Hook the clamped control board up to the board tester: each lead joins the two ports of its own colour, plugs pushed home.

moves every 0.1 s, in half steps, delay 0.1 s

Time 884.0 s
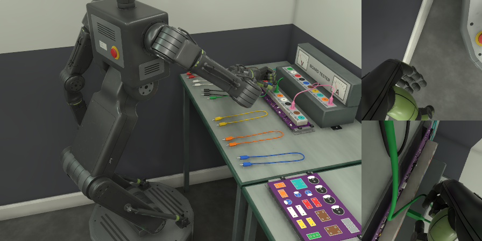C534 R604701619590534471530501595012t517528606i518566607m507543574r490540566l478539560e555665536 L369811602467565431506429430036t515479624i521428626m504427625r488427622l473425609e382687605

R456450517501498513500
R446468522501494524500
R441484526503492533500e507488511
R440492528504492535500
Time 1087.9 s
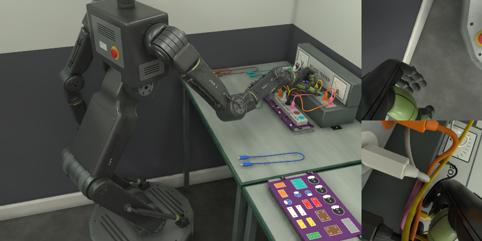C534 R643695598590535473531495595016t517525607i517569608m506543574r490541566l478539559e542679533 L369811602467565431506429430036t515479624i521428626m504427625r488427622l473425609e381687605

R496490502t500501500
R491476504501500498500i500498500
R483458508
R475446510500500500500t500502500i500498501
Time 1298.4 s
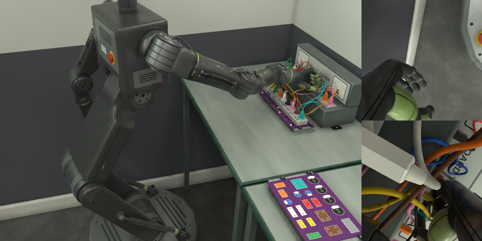C534 R645691589578522441560501580000t517536607i519557609m507545563r490543556l478542550e551658538 L378811603456565438494429430036t515479624i521428626m504427625r488427622l473425609e391687604

hold
hold
hold
hold
hold
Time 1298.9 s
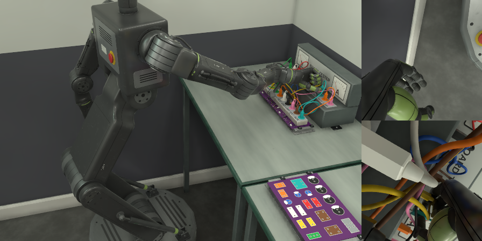C534 R645691589578522442560501580000t517536607i519557609m507545563r490543556l478542550e551658538 L378811603456565438494429430036t515479624i521428626m504427625r488427622l473425609e391687604

hold
R498504499
R498506499
R498508499
R498512499
hold
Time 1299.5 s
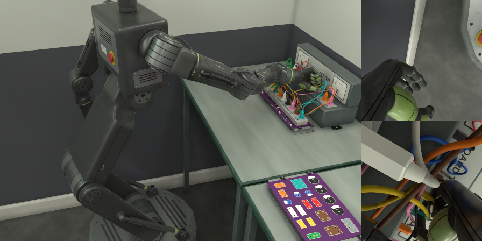C534 R645691589578522442560501580000t517536606i519557610m507545563r490543556l478542550e551658538 L378811602456565438494429430036t515479624i521428626m504427625r488427622l473425609e391687604

R498510499
hold
hold
R498510499506498509500t504523485i505478482
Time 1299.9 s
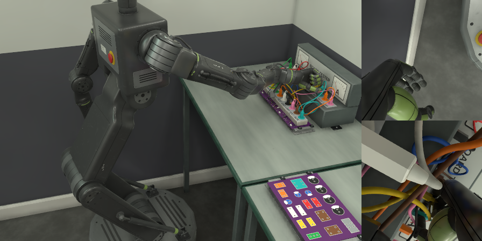C534 R645692589578522442560501580000t517536606i519557610m507545563r490543556l478542550e551658538 L378811602456565438494429430036t515479624i521428626m504427625r488427622l473425609e391687604

R497512498517498518500t504526482i506475479
R496512500522498521500
R496510500523498519500t505526481
R494512501520498513500t505526481i506474478
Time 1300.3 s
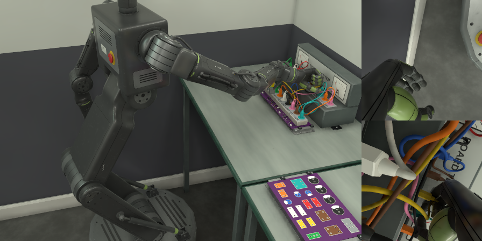C534 R644693589575540447559497581000t516536606i518557610m506545563r490543556l478542550e552658533 L378811602456565438494429430036t515479624i521428626m504427625r488427622l473425609e391687604

R493516500515498507500
R491520499511498502500
R491526499507500500500
R489530498506500499500t507526481i507473476
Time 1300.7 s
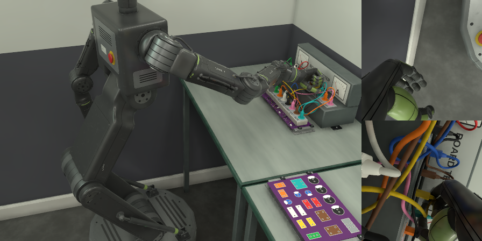C534 R644694589574546451559490580000t514537606i518558611m506545563r490543556l478542550e552659531 L378811602456565438494429430036t515479624i521428626m504427625r488427622l473425609e391687604

R489532498504498498500
R488534497504498498500
R487532494
hold
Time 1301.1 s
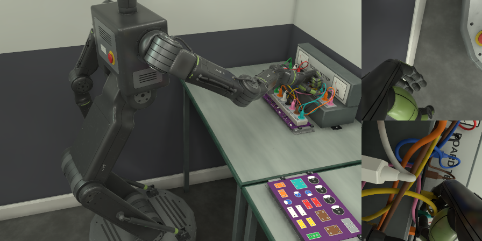C534 R643695588576545453558485580000t514539606i518559611m507545563r490543556l478542550e551661529 L378811602456565438494429430036t515479624i521428626m504427625r488427622l473425609e391687604

hold
R490530496
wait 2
R494524498495500504500
R494516501493500507500
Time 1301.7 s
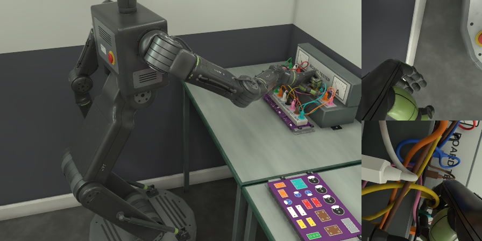C534 R643696588576545453558485580000t513539606i518560611m507545563r490543556l478542550e551661530 L378811602456565438494429430036t515479624i521428626m504427625r488427622l473425609e391687604

R496510502493498507500
R498504503491498506500
R500498504492498505500
R501494506495498504500
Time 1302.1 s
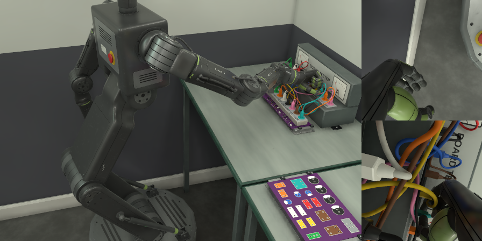C534 R644695588574546451559492580000t515539606i518560611m507545563r490543556l478542550e552659530 L378811602456565438494429430036t515479624i521428626m504427625r488427622l473425609e391687604

R501494506496500502500
hold
hold
R500498500500500500500
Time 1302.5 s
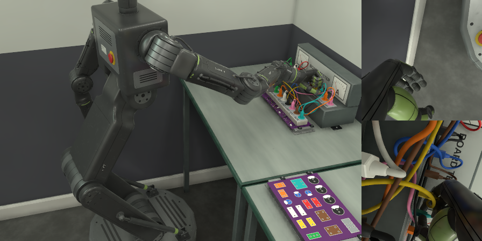C534 R644695588573546450559494580000t516539606i518559610m506545563r490543556l478542550e552659531 L378811602456565438494429430036t515479624i521428626m504427625r488427622l473425609e391687604

hold
hold
hold
R500498500
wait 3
Ri507473478
Rt505521485i506474480m500500501l500500501
Rt503509494i503487490m500499505r500498503l501499503
Rt502494499i500502496m500500506r500499505l501498507
Rt501490501i499507498m500498508r500498508l501498507
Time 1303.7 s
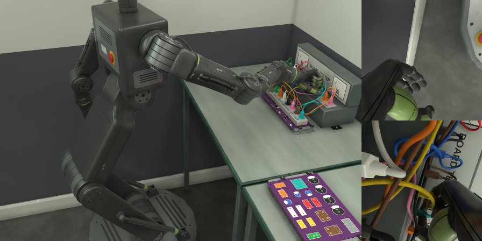C534 R644695588573546450559494580000t516537606i518559610m507544566r490542558l478541552e552659531 L378811603456565438494429430036t515479624i521428626m504427625r488427622l473425609e391687604

Rt501489502i499508499m500498506
Rt500491501m499500507r500499504l500499503
Rt501494500i500501500m499501506
Rr500500501
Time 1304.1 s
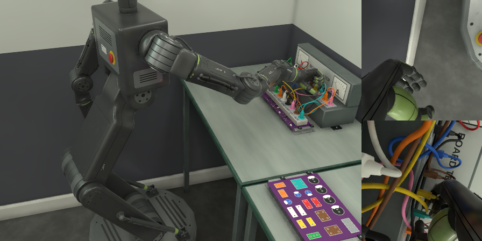C534 R644694588573546450559494580013t517527607i517567608m507543573r490541565l479539559e552659531 L378811602456565438494429430036t515479624i521428626m504427625r488427622l473425609e391687604

Rm500501502r500500501
hold
Rt500501500
hold
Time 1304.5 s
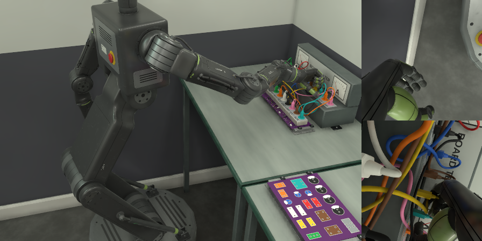C534 R644694588573546450559494580015t518525606i518566608m506544577r490540566l478539560e552659531 L378811602456565438494429430036t515479624i521428626m504427625r488427622l473425609e391687604

R496494502t500502500m500500499
R490480508
R483462515m500500498
R475446517500498500500t500501500m500500498
R459444509502494508500
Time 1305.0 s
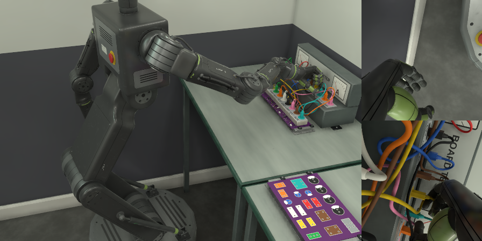C534 R642689591573546450559494580014t518527606i517566608m506544576r490540566l478539560e553658530 L378811603456565438494429430036t515479624i521428626m504427625r488427622l473425609e391687604

R440454497503490518500
R430472484503486525500
R425484476504484531500
R426492474505482534500e506496435
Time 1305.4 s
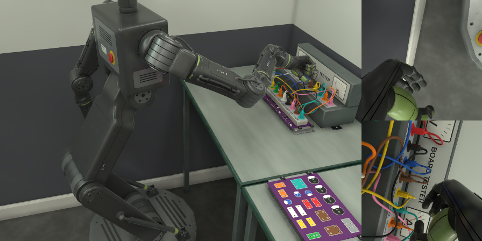C534 R628682590570557457552500585013t518527606i518566608m506544575r490540566l478539560e555658518 L378811603456565438494429430036t515479624i521428626m504427625r488427622l473425609e391687604

R427494477505482534500e504492441
R425494476505484534500
R427494477505484534500
R427496477505484534500
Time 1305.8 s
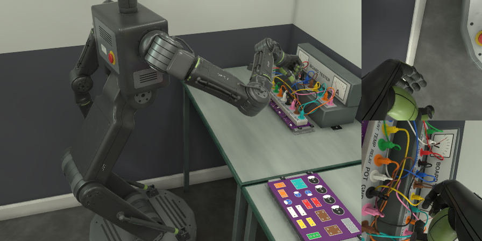C534 R612681586559574468539508592013t518527606i518566608m506544575r490540566l478539560e555657506 L378811602456565438494429430036t515479624i521428626m504427625r488427622l473425609e391687604

R427496477505484534500
R430496477505484534500
R430496477505484534500
R435496480506484532500
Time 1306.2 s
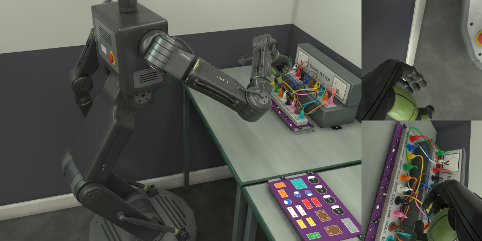C534 R595680581543587478524513596013t518527606i518566608m506544575r490540566l478539560e554656498 L378811602456565438494429430036t515479624i521428626m504427625r488427622l473425609e391687604

R441496484505486529500
R452498486504490524500
R463500488503492518500
R478498493501494510500
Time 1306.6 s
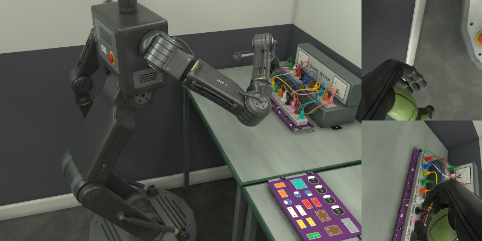C534 R583680578528595484512513598013t518527606i518566608m506544575r490540566l478539560e552656493 L378811602456565438494429430036t515479624i521428626m504427625r488427622l473425609e391687604

hold
hold
hold
hold
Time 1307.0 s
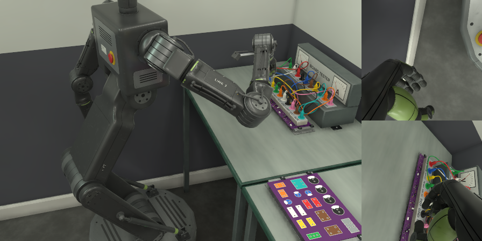C534 R581680577525596485510513599013t518527606i518566608m506544575r490540566l478539560e552656492 L378811602456565438494429430036t515479624i521428626m504427625r488427622l473425609e391687604

hold
hold
hold
hold
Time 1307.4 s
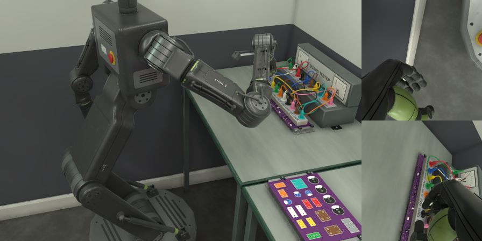C534 R581680577525596485510513599013t518527606i518566608m506544575r490540566l478539560e552656492 L378811602456565438494429430036t515479624i521428626m504427625r488427622l473425609e391687604

hold
hold
hold
hold
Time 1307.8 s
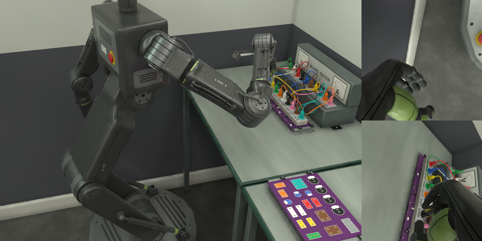C534 R581680577525596485510513599013t518527606i518566608m506544575r490540566l478539560e552656492 L378811602456565438494429430036t515479624i521428626m504427625r488427622l473425609e391687604

done
